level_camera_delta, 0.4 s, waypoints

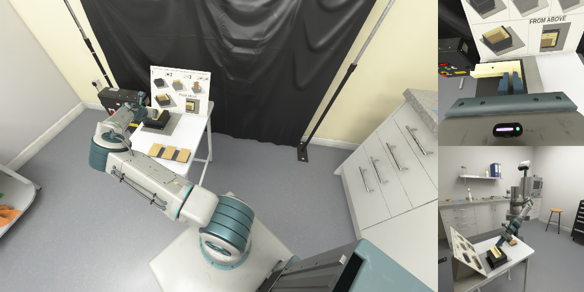R -369 652 792, 19 62 76, 97 -1 -23, 8. Base. Camera 761, 0 77 64, 100 0 0

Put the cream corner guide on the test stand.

R501518515499498502492 B500500500
